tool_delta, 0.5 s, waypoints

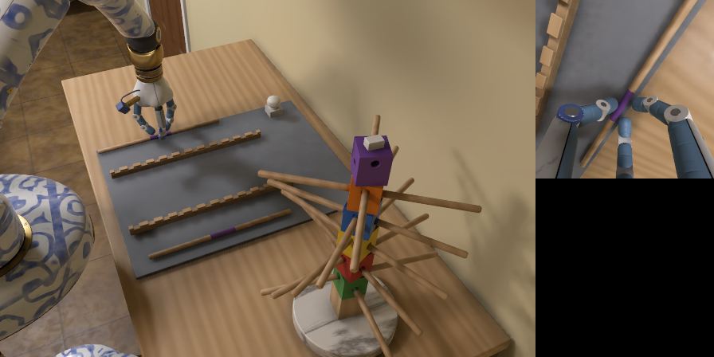R -262 780 1002, 0 100 -1, -41 1 91, 22, tips 0 -19 147, 16 10 147, -16 9 146. Base. Camera 807, 0 68 73, 100 0 0

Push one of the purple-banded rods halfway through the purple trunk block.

R501508506518500501501t500500500i500500500m500500500 B500500500
